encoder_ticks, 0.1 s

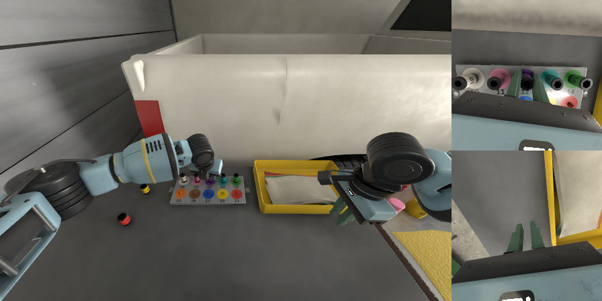R joints 95 66 -64 129 87 -100 -30, 393 -296 128, -1 0 -100, 100 0 -1, 15. L joints 104 20 -88 83 63 -75 55, 606 63 34, 31 -6 -95, -20 -98 0, 22. Torso joints 400. Base. Head 0 40. Camera 201 0 515, 77 0 -64, 0 -100 0
3134,2798,1319,3510,3042,910,1710,15,3233,2274,1045,2995,2769,1194,2668,22,400,0,0,2048,2047,2503

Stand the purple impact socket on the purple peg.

3134,2798,1319,3510,3042,910,1710,15,3232,2275,1045,2998,2767,1194,2670,37,400,0,0,2048,2046,2503
